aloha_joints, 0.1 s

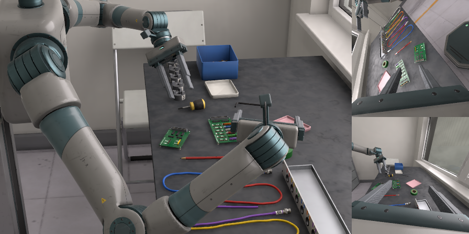R joints 31 42 5 96 110 -86 134, 616 -314 241, 30 92 -24, 95 -32 -5, 128. L joints 46 65 -52 135 -95 52 -59, 470 154 116, 21 -71 -67, -81 26 -53, 61. Torso joints 615. Camera 219 -1539 902, 12 88 -46, 99 -14 -1
[0.804, 1.141, -0.912, 2.355, -1.652, 0.916, -1.028, 0.48, 0.535, 0.736, 0.095, 1.673, 1.926, -1.492, 2.343, 1.00, 0.615]

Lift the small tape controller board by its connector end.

[0.951, 0.948, -1.020, 2.410, -1.838, 1.215, -0.720, 0.48, 0.534, 0.736, 0.096, 1.672, 1.926, -1.492, 2.342, 1.00, 0.615]
